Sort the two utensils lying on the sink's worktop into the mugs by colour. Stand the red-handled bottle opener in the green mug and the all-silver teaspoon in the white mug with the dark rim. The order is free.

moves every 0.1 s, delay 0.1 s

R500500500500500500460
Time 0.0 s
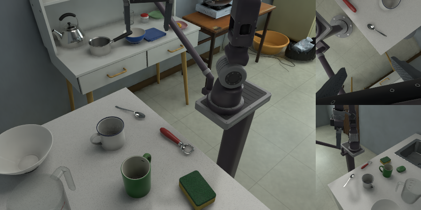C541 R492590446492598518402496479110e559531424

R502509494499498499460
R506523484497496497460
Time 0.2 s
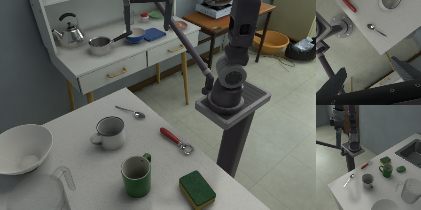C541 R492591445493598518402497479107e559531424

R509536475494492494460
R511544469491490492471
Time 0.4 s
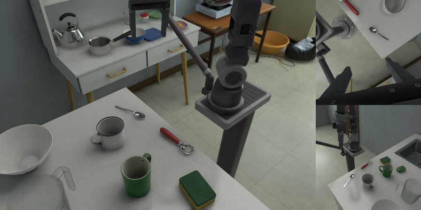C541 R494598440496599514403500474066e559531424

R512548465490488491500
R513549464489487492500
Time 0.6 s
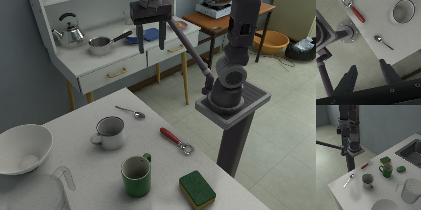C541 R496607433501600508406504466056e557531424

R513549464488487492500
R513548465487487492500
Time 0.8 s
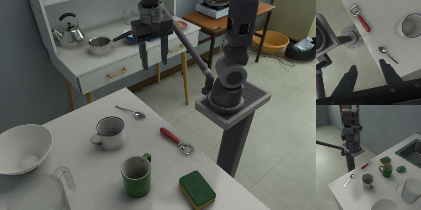C541 R499617426506600500410506457056e554531424

R513549465487487493500
R513550466487487493500
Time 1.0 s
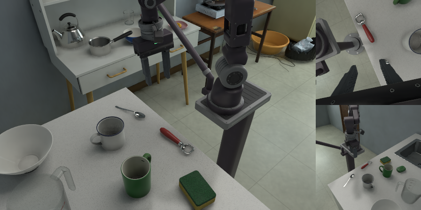C541 R502628419512599493414507449056e548532423

R512550468486487494500
R511551469485487494500
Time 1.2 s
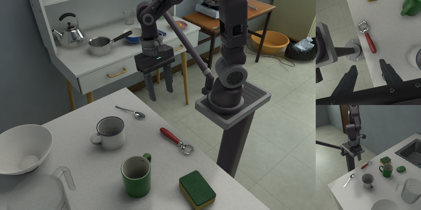C541 R504638413518597485420506441056e540533422

R509550474487488495500
R506548480489491496500
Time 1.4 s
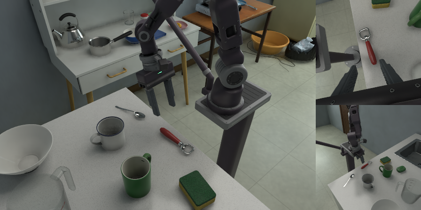C541 R507648407524595478425503433056e529536421

R503535488493494498500
R501517495496498500500
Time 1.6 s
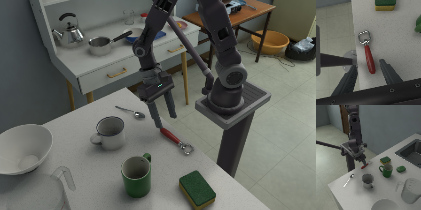C541 R508656404527593474429501430056e520541421

hold
hold
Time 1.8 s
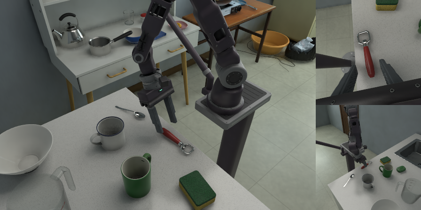C541 R508657404527593473429500430056e519541422

hold
R500509500
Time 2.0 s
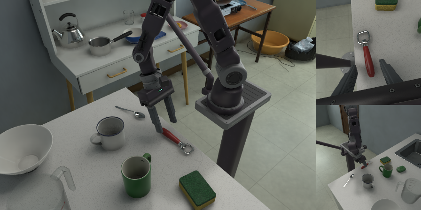C541 R507657404526593473429500430056e519541422

R499517500
R499519500500499500500
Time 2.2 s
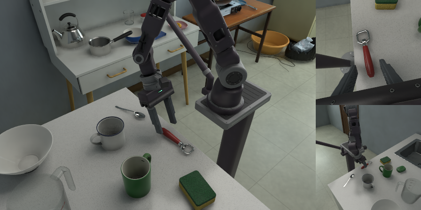C541 R507661404526593473429500430056e516543422

R499514500
R500512500
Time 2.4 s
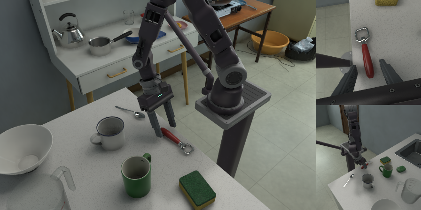C541 R507664404527593473429500429056e513545422

R500511500
R499507500
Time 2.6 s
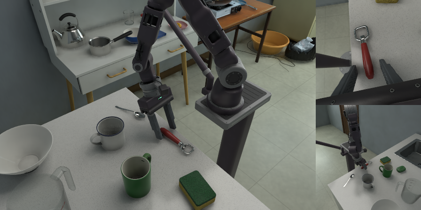C541 R507666404527593473429500429056e510546422

hold
hold
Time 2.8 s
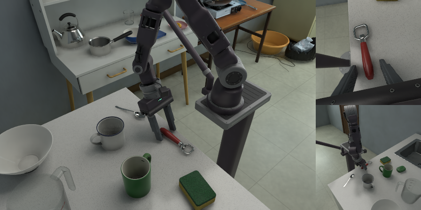C541 R507667404527593473429500429056e510547422

R500500500501500500460
R500500500501500500460
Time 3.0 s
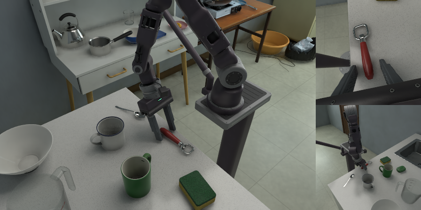C541 R507667404527593474429500429056e510547422

R500500500500500500460
R500500500500500500460
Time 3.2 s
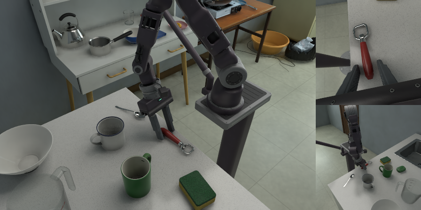C541 R507667404527593474429500429022e510547421

R500500500500500500478
hold
hold
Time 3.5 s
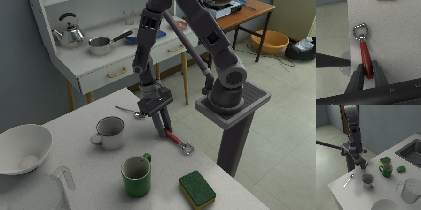C541 R507667404527593474429500429022e510547421

hold
hold
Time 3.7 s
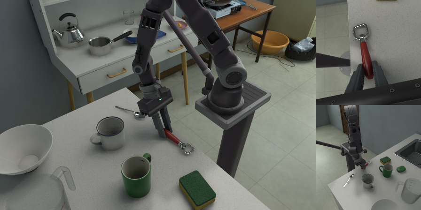C541 R507667404527593474429500429021e510547421

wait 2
R500490499500504499500
R500481498500508497500
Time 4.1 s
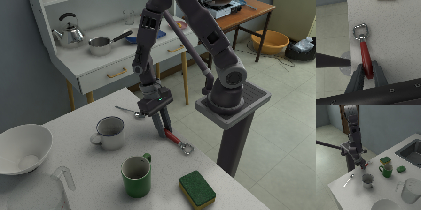C541 R507667404527593474429500429021e511546422

R499479498501513495500
R500482498501517493500
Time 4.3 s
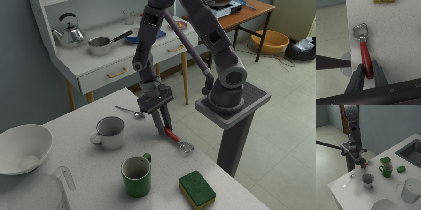C541 R507662403527592472424502435021e515543422

R500485497502519492500
R500486497502520491500
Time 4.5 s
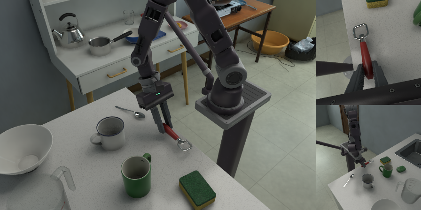C541 R507659403527591470417507445021e517542422

R500486497502519491500
R499486498501519492500
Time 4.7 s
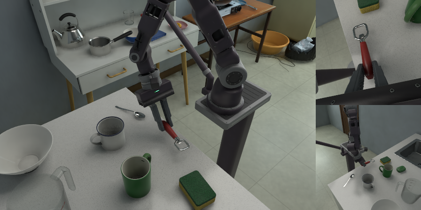C541 R507656402529590468411513457021e518541422

R499486498501519491500
R499486498501519491500
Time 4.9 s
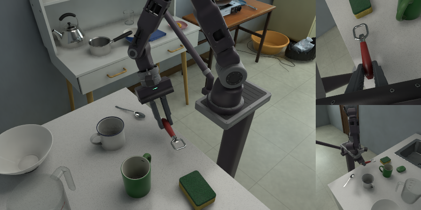C541 R507653402529589464407518469021e519541422

R500486497501518491500
R500486497502519491500
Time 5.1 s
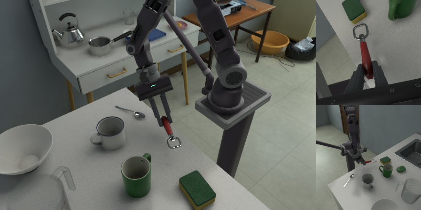C541 R506650402529587461405524482021e521540423

R499486497501518490500
R499486497501518490500
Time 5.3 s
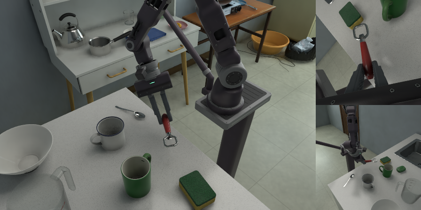C541 R506647401530586459405530495021e522539423

R499486497501518490500
R499486496501518490500
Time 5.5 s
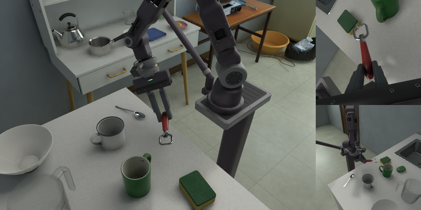C541 R506644400530584456407537507021e523539423

R499486496501518489500
R499485497501518489500
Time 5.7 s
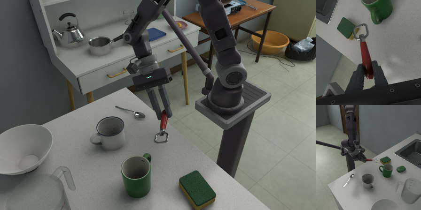C541 R506642400530583452412543519021e524538423

R498485497501518489500
R498486496501517489500
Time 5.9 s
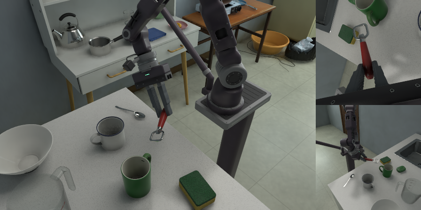C541 R506638399530581449418549530021e525538424

R498487496501517489500
R498486496500517489500
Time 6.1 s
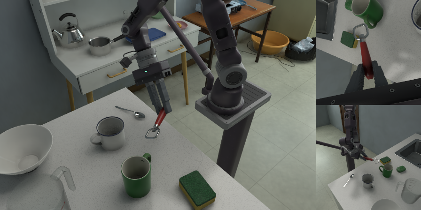C541 R505636398530579447427555540021e526538424

R498486496500517488500
R498486496500517488500
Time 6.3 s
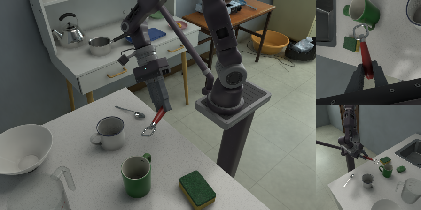C541 R505633398529577443437560549021e527537424

R498486495500517487500
R497486495500516487500
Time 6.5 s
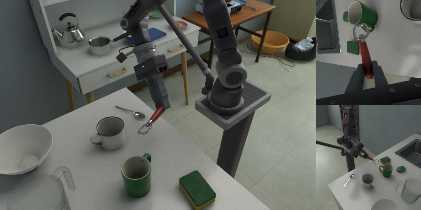C541 R504630397529575440448565556021e527537424

R497486494500516487500
R497486494499516487500
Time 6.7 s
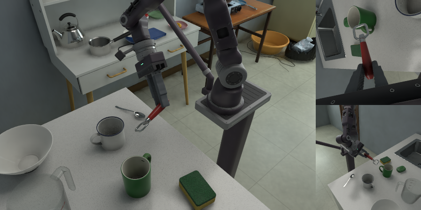C541 R504627396529572437461569561021e528537424

R496486494499516487500
R496487494499516487500
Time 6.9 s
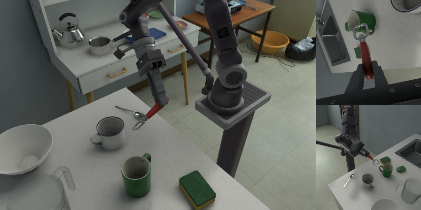C541 R503624394527569433475572565021e528537424

R496487492499516486500
R495487492499516486500
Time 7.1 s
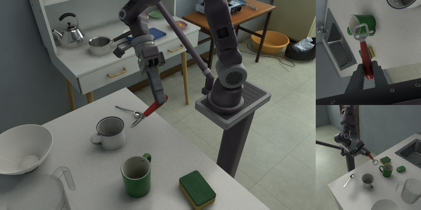C541 R502622393526567430489574567021e528536425

R494488491499515486500
R494489491498515486500
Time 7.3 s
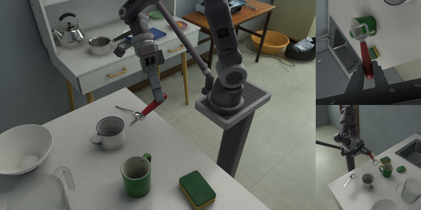C541 R501619392525564427504574567021e529536425

R494491489498515485500
R493492489498515485500
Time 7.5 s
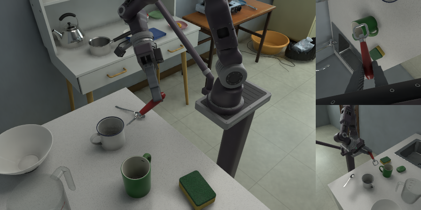C541 R500617390523561424518574565021e528537424

R492494488498514485500
R491496488497514485500
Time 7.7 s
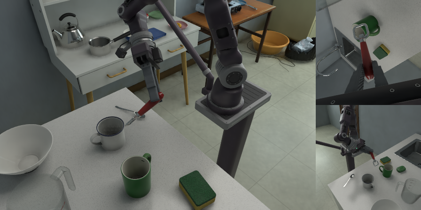C541 R499616387522558421532572561021e527537424

R491498487497514485500
R491498487497514485500
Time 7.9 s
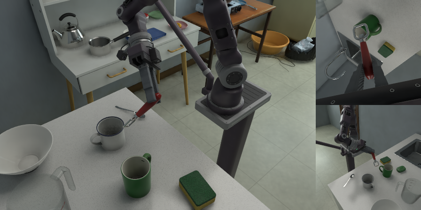C541 R497615385520554418546569556021e526538424

R492498487497513484500
R492499487496513484500
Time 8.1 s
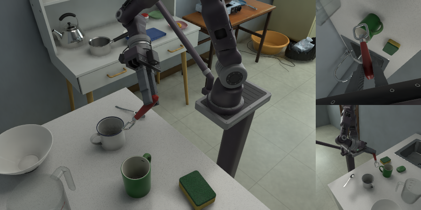C541 R495615382517550415558564550021e524538424

R492499486496513484500
R492498486496512484500
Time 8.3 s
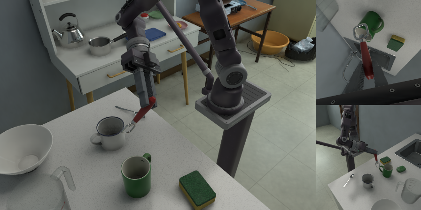C541 R494614379515546413569558543021e522539423

R493498486496512483500
R493498487495512483500
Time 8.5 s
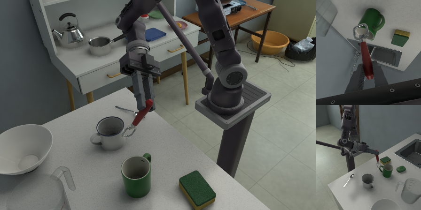C541 R492614376513542410579551535021e521540423

R493498487495512483500
R493498486495511483500
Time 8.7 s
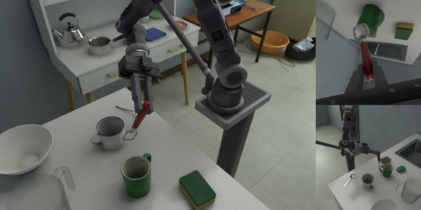C541 R491614374510538408587542527021e519541423

R493498485495510483500
R494498486494510483500
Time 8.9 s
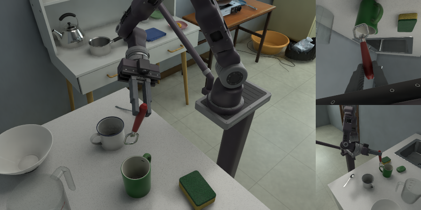C541 R489613371507534406593531519021e518542422

R494498486494510483500
R494498485494510484500
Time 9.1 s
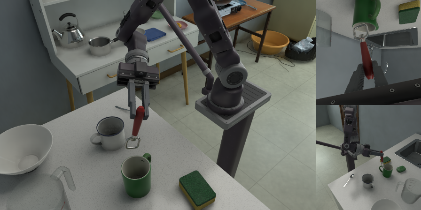C541 R488613368505529404597520511021e516542422

R493499481494508485500
R493499478495507487500
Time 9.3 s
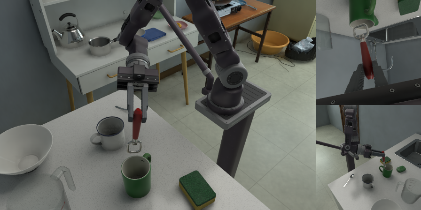C541 R487613365501525403599510504021e514544421

R495499485497504492500
R498499494
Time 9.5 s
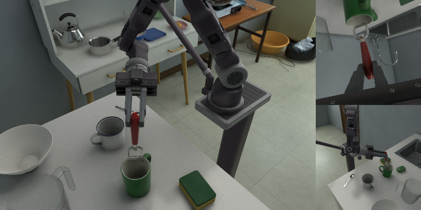C541 R485613360499522402600501500021e514544419

hold
hold
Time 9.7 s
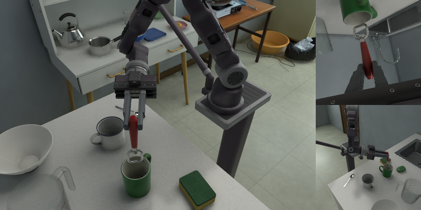C541 R485612359499521402600500499021e513544419

R500515500
R500531500
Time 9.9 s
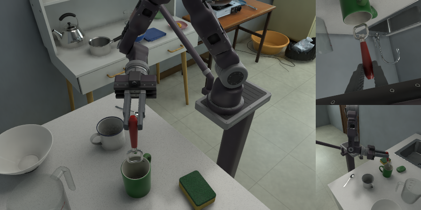C541 R485614359499521402600500499021e512545419

R500543500
R500546500500500500500
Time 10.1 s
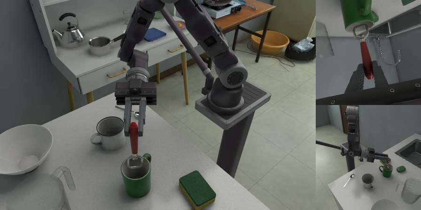C541 R485623359499520402600500499021e504551419

R500543500
R500537501
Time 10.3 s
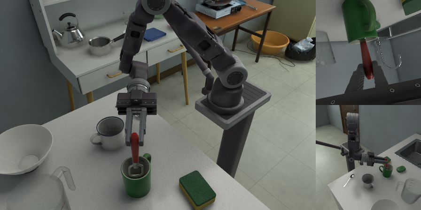C541 R485632359499520402600500499021e496559419

R500526501
R500516500501500500530
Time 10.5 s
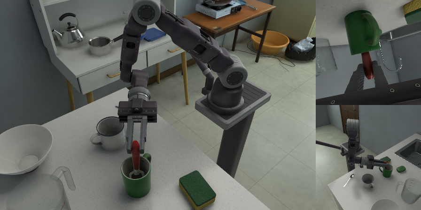C541 R485638359499520402600500499021e492564419

R500508500
hold
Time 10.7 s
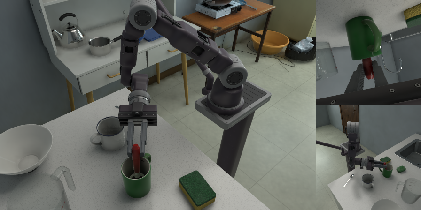C541 R485639360499520402600500499023e491565419

hold
hold
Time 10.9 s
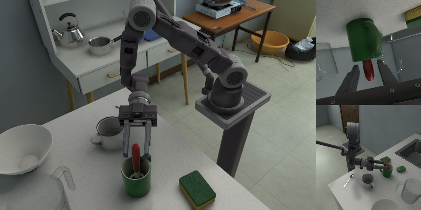C541 R485640359499520402600500499051e491565419

hold
hold
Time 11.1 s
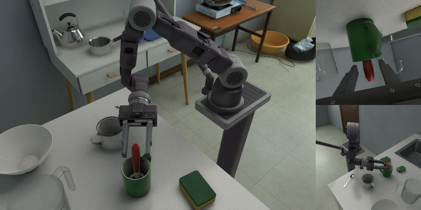C541 R485640359499521402600500499051e491565419

hold
R499488511501499500500
R499478522503498500500
